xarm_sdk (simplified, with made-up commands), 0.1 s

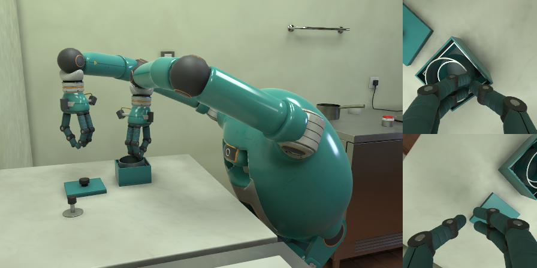R 613 -115 117, -1 2 -100, -68 73 2, 10, tips 0 -14 145, 12 13 146, -12 13 146. L 439 -80 73, 9 8 -99, -73 -67 -12, 0, tips 0 8 144, 12 -6 146, -12 -7 146. Base. Camera 661 956 375, -37 -90 -22, -93 38 1
right.set_servo_cartesian([612.7, -114.9, 117.0, 179.0, 0.5, -137.0])
right.set_gripper_position(66)
right.move_thumb(0.0, -13.9, 145.1)
right.move_index(11.5, 12.9, 146.4)
right.move_middle(-11.5, 13.0, 146.5)
left.set_servo_cartesian([439.4, -80.0, 72.7, -173.2, -0.3, -47.6])
left.set_gripper_position(0)
left.move_thumb(0.0, 7.6, 144.2)
left.move_index(11.5, -5.8, 146.0)
left.move_middle(-11.5, -7.5, 146.2)
base.move(0.0, 0.0, 0.0)

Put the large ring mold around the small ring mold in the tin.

right.set_servo_cartesian([612.7, -114.8, 117.1, 179.0, 0.5, -137.0])
right.move_thumb(0.0, -13.5, 145.1)
right.move_index(11.5, 12.2, 146.3)
right.move_middle(-11.5, 12.8, 146.4)
left.set_servo_cartesian([439.4, -80.0, 61.7, -173.2, -0.3, -47.6])
left.move_thumb(0.0, -14.3, 131.3)
left.move_index(11.5, 12.1, 137.0)
left.move_middle(-11.5, 12.2, 136.3)
base.move(-0.2, 0.1, 0.0)
